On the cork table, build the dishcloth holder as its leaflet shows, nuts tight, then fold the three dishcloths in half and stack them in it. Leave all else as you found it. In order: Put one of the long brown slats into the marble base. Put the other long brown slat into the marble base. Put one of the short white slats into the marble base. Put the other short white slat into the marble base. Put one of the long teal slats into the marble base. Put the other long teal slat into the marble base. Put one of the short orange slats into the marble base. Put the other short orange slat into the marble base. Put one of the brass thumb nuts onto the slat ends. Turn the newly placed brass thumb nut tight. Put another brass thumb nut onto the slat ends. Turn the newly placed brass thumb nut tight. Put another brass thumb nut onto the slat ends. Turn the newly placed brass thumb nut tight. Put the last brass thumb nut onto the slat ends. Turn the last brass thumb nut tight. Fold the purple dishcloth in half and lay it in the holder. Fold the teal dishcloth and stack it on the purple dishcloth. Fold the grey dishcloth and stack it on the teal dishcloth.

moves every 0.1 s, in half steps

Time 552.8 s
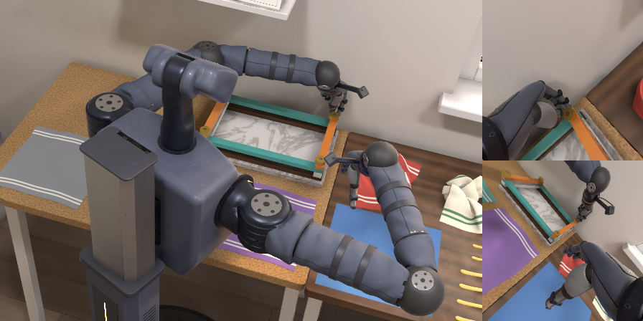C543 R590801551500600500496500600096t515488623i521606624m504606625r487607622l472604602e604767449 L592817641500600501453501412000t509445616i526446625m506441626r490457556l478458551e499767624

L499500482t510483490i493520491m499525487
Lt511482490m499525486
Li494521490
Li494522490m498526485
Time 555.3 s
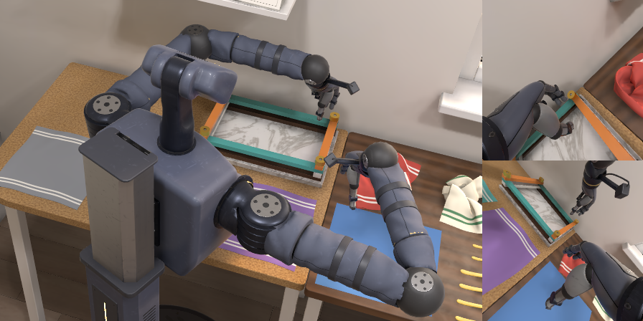C543 R590801550500600500496500600096t515488623i521606624m504606625r487607622l472604602e604767449 L582804626500600500452500412045t515483624i524423626m506423625r490460566l479461560e492757629

B499500501
B491500506
B476500516
B462499525
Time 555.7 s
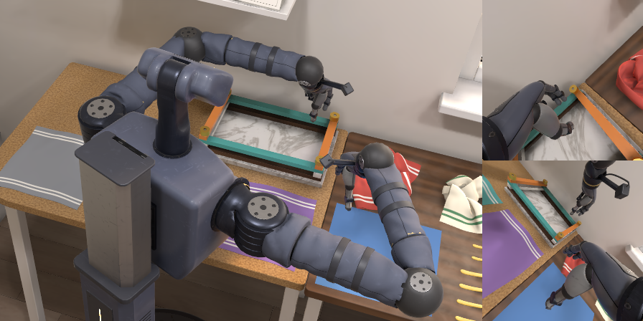C543 R585802549499600500493500600096t515488623i521606624m504606625r487607622l472604602e603767448 L575804624500600500455499411045t515483624i524423626m506423625r490460566l479461560e487757625

L489492494 B453499531
R492496497 B450499532
B454499530
B466499524
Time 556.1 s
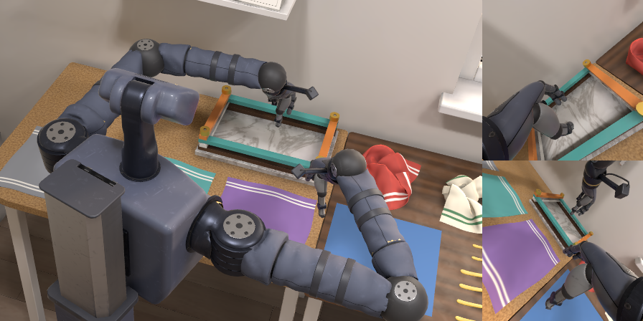C543 R567801542500600500484500599096t515488623i521606624m504606625r487607622l472604602e596767444 L550803615500600500463500407045t515483624i524423626m506423625r490460566l479461560e463757609

B482500512
R505504504 L506504505
R506504505
hold
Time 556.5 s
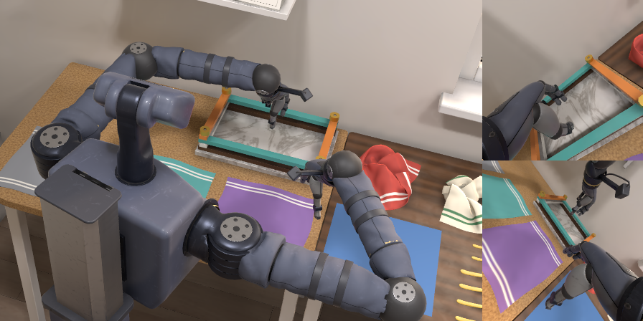C543 R566802541500600500483500599096t515488623i521606624m504606625r487607622l472604602e594767442 L548804615500600500464500407045t515483624i524423626m506423625r490460566l479461560e458757605

hold
hold
hold
hold
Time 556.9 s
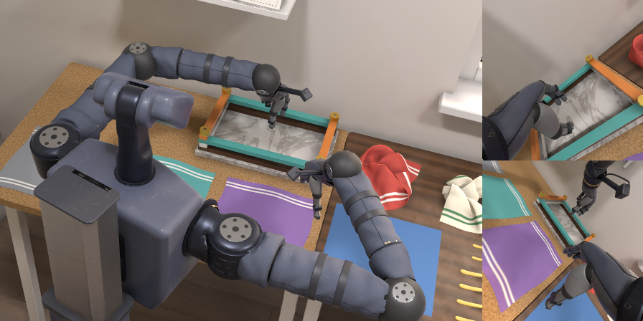C543 R566801541500600500483500599096t515488623i521606624m504606625r487607622l472604602e594767442 L548803615500600500464500407045t515483624i524423626m506423625r490460566l479461560e459757605

hold
Rr500498500
Ri501500500m501500500r500475500l501490505
Ri502500500m502500500r501445484l504460505
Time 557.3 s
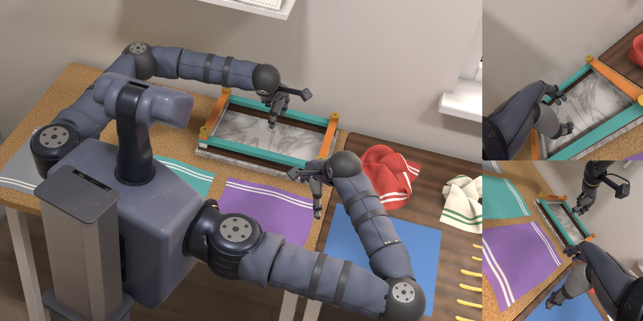C543 R566801541500600500483500599096t515488623i522605624m504606625r487592622l472599605e594767442 L548803615500600500464500407045t515483624i524423626m506423625r490460566l479461560e459757605

Rr502440459l507438484
Ri502500500r502460446l506447457
Rl503474455
Rl500497472
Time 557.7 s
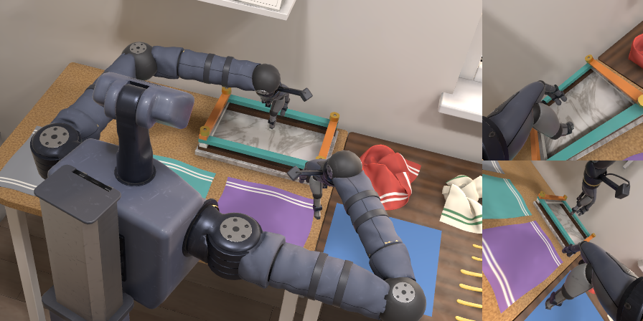C543 R566801541500600500483500599096t515488623i524605624m506606625r490540569l478538566e594767442 L548803615500600500464500407045t515483624i524423626m506423625r490460566l479461560e459757605

Rr501500495l500500493
Rt500505501i500492501m500495500l501500496 L498500499t500502500i500498500m500498500
R499502502500502500500t500512501i500485501m500488500r500500499 L492500491
R499506502i500486501m500488500 L482498481500502500500t500502500
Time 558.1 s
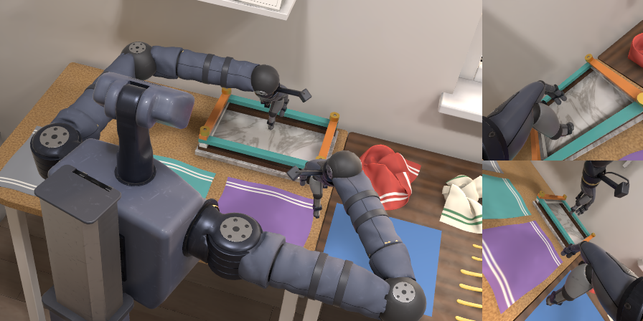C543 R566802541500600500484500599086t515496624i524594626m506598625r490540566l479539560e594767443 L547803613500600500464500407048t515485624i524421626m506421625r490460566l479461560e458757606

R496508502500504500500t500513500i500489500m500488500 L471498469500504500500
R496510502500508500500t500513500i500489500m500488500 L463498460500504500500
R495514503500508500500t500514500i500490500m500488500 L455498451500506500500
R496516505500508500500t500506500i500496500m500490500 L450496445499506502500e467492512
